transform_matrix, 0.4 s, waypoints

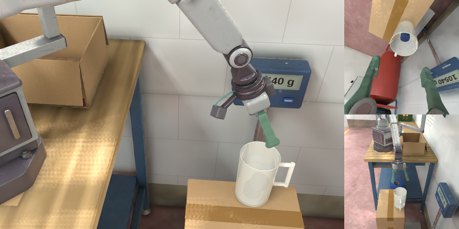R 293 521 895, 19 34 -92, -87 49 0, 96. Camera 630 -30 1458, -58 48 -66, 64 77 0
matrix: -0.453 -0.870 0.194 0.293 -0.801 0.492 0.341 0.521 -0.393 -0.001 -0.920 0.895; gripper: 0.096

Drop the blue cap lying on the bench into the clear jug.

matrix: -0.455 -0.870 0.189 0.290 -0.803 0.492 0.335 0.516 -0.385 0.001 -0.923 0.921; gripper: 0.100
